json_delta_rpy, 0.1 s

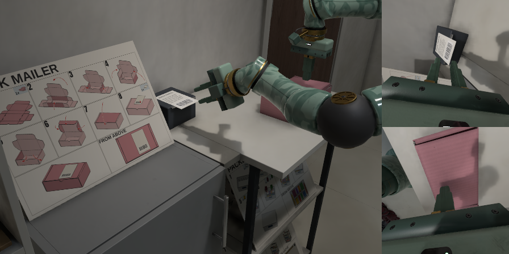R 549 -1 120, 0 0 -100, 100 -1 0, 0. L 705 328 123, 87 -3 -49, -49 1 -87, 24. Base. Camera 111 1054 542, 57 -66 -49, -76 -66 -1

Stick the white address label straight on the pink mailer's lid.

{"right": {"position": {"x": -7.5, "y": 3.1, "z": -9.1}}, "left": {"position": {"x": 2.3, "y": -0.2, "z": -8.8}, "rotation": {"roll": 0.2, "pitch": -3.8, "yaw": 0.3}}}
